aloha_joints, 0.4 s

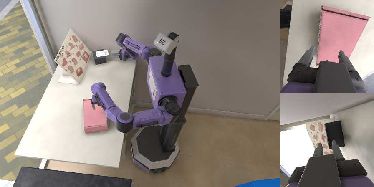R joints 98 41 -38 101 -77 134 67, 359 -636 77, 96 -27 -5, -5 1 -100, 34. L joints 99 16 76 89 69 93 -46, 499 -5 141, 5 0 -100, 100 1 5, 81. Torso joints 831. Base. Camera 409 857 1394, -14 -60 -79, -98 17 5
[1.737, 0.278, 1.331, 1.554, 1.198, 1.628, -0.802, 0.86, 1.714, 0.712, -0.655, 1.764, -1.345, 2.341, 1.164, 0.36, 0.831, 0.000, 0.000, 0.000]

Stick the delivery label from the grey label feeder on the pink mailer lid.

[1.795, 0.186, 1.333, 1.255, 1.299, 1.749, -1.076, 0.86, 1.713, 0.711, -0.651, 1.762, -1.337, 2.332, 1.168, 0.36, 0.831, 0.000, 0.000, 0.000]
